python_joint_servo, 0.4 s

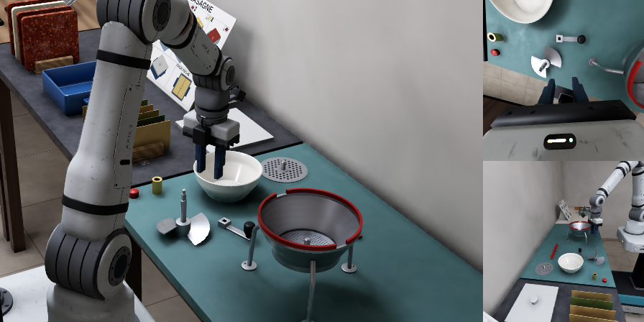R joints -35 17 115 0 48 9, 433 256 1013, 0 0 -100, 44 -90 0, 33. Torso joints 517. Camera -315 -996 1880, 48 72 -50, 85 -52 5
arm.servo_j([-0.603, 0.299, 2.012, -0.004, 0.833, 0.149])
arm.gripper.move(0.033)
torso.move(0.517)

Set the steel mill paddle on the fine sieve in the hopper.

arm.servo_j([-0.735, 0.400, 2.003, 0.003, 0.740, 0.212])
